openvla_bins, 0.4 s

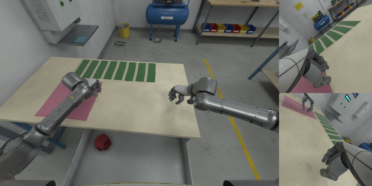R 220 48 724, 0 64 77, -61 -61 51, 20, tips 16 33 134, 25 70 135, 7 70 135, -11 68 131. L -281 -1 776, 1 64 77, -15 76 -64, 23, tips 15 -31 134, 25 -70 136, 7 -70 136, -11 -71 131. Base. Head 0 50. Camera 1482, 0 -64 -77

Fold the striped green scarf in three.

83 83 171 125 144 148 32 129 125 129 129 128 129 128 127 129 128 128 128 125 89 163 127 122 121 41 128 128 128 128 130 128 128 131 127 128 131 128 128 128 128 128 128
